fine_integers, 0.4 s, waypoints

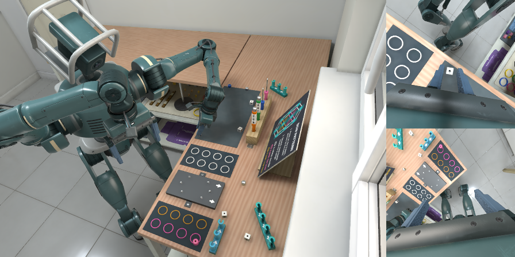R 416 -17 1100, 0 0 -100, 0 -100 0, 110. L 208 309 795, -25 -32 -92, -79 61 0, 30. Base. Camera 955 -133 1638, -63 35 -69, 59 80 -13
41611,-1717,109996,31415,3,-4,11000,20802,30880,79500,12234,-24720,2546,3040,0,0,0

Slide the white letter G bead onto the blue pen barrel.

41606,-1733,109997,31414,7,-10,11000,20802,30880,77900,12239,-24741,2548,3040,36,7,0
